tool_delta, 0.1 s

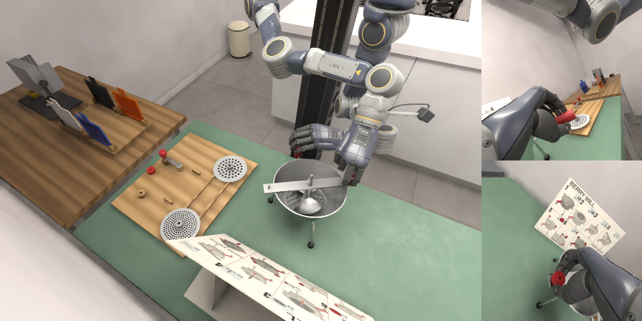R 259 535 394, -1 100 0, -51 -1 -86, 22, tips 14 28 124, 24 66 126, 7 65 125, -10 42 56, -22 42 51. L 144 566 553, -71 66 25, 70 70 11, 18, tips 15 -31 124, 21 -64 125, 4 -64 125, -13 -63 122, -28 -61 109. Base. Camera 710, -4 76 65, 100 5 0

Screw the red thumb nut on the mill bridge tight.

R500500499500500497485t503506499i499497499m500497499r500500500l500500500 L500500501500500500485t500489497i500506498m500502499r501502499l500502500 B500500500
